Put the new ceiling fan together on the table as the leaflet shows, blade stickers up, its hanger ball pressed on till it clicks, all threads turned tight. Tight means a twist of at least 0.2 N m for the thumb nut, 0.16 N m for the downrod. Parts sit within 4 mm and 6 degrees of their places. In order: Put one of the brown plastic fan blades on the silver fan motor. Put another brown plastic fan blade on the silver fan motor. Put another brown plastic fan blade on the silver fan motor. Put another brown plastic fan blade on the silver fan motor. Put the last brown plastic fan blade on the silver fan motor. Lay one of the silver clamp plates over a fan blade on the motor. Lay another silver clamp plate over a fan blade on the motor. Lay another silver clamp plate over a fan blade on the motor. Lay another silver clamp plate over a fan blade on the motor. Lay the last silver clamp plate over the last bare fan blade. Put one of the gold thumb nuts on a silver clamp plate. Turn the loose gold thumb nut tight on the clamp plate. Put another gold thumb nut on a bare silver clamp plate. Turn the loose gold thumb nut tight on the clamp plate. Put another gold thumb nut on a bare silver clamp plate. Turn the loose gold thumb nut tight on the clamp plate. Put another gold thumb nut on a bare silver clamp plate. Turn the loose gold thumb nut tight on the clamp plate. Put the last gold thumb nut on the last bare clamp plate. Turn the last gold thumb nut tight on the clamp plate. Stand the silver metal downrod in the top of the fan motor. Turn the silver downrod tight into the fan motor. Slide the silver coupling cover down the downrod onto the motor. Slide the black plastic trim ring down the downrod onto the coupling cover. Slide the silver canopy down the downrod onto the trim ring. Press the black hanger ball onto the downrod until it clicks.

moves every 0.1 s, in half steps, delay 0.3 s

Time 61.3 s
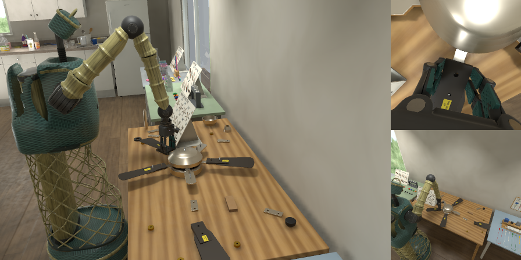C522 R449709698500600501429500430053e417535691

R500510500
R500510500
R500510500
R498510501
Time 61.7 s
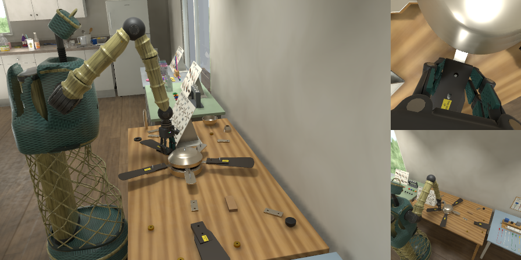C522 R449712697500600501429500430053e419537691

R498510501
R500510500
R500498500
hold
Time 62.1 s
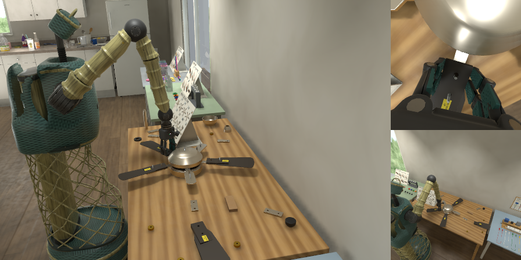C522 R449714698500600501429500430053e420539692

hold
hold
hold
hold
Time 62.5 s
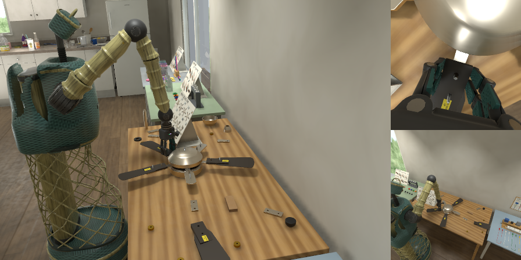C522 R449714697500600501429500430053e420539692

R500500500500500500513
hold
hold
hold
hold
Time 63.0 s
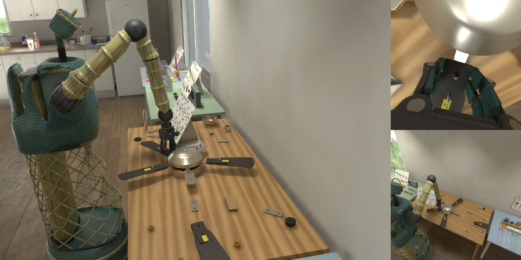C522 R449714697500600501429500430054e420539692

hold
R499488503
R499472503
R498448501
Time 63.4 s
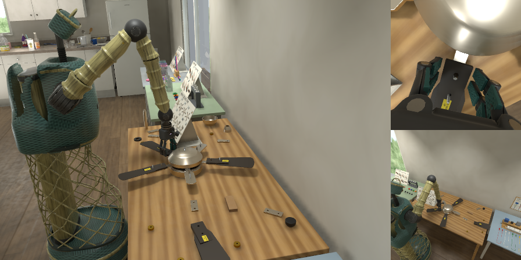C522 R449714697500600501429500430067e420540692

R500428500
R500418500
R498422501
R500442500498500501500
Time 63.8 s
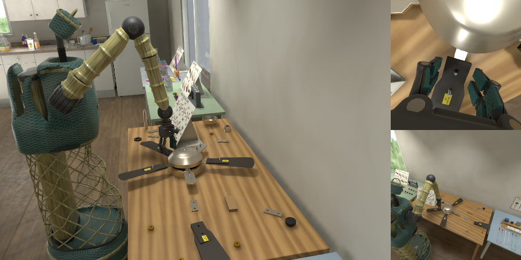C522 R449708698500600501429500430067e416535691

R501464502
R501484502
hold
hold
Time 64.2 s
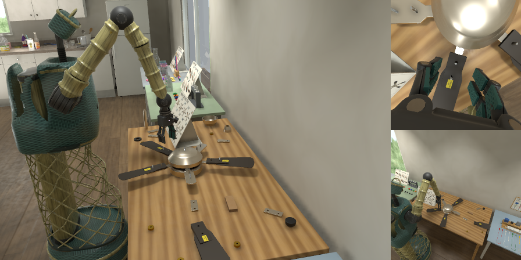C522 R449692698500600500429500430067e405523690

hold
hold
hold
R500500500
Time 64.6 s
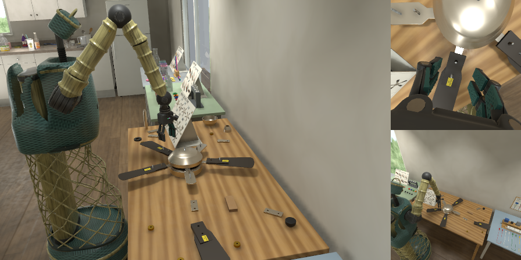C522 R449690698500600500429500430067e403521690

R502502499
hold
R500500500
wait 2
B500500495
